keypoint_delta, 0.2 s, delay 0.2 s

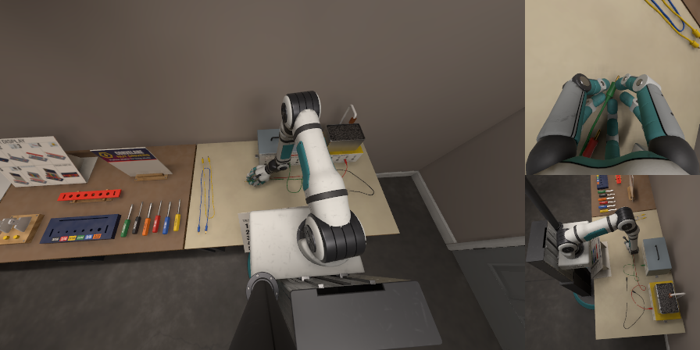R -66 965 457, -67 74 -6, 15 21 97, 25, tips 0 -21 147, 20 -7 147, 12 17 147, -12 16 147, -19 -6 147. Base. Camera 1792, 0 89 45, 100 0 0

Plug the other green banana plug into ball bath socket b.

R498505501500499495501501504t500500500i500500501m500501501r500500500l499499499 B500500500
